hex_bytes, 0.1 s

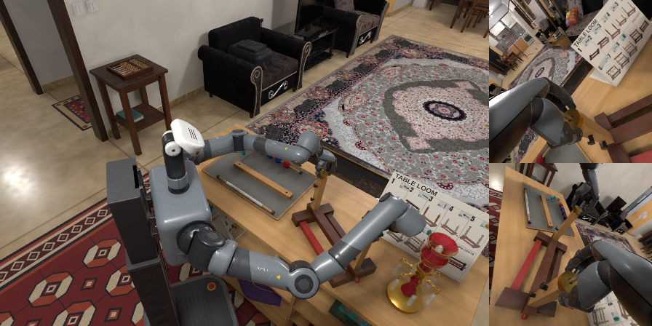R 464 928 687, 0 100 0, -12 0 99, 35, tips 16 21 123, 26 72 125, 6 72 124, -13 40 67. L 354 927 988, -1 100 1, -89 0 -46, 33, tips 17 -23 123, 26 -72 124, 6 -72 124, -13 -40 65. Base. Camera 1223, 1 66 75, 100 -2 0

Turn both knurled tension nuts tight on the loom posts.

800800800808800A7BD318068497E77F97D97F48007DA7ED8008008007F88058018067FAA79D427FE7E27F780081B7F88008207F88007FF7EF800800800
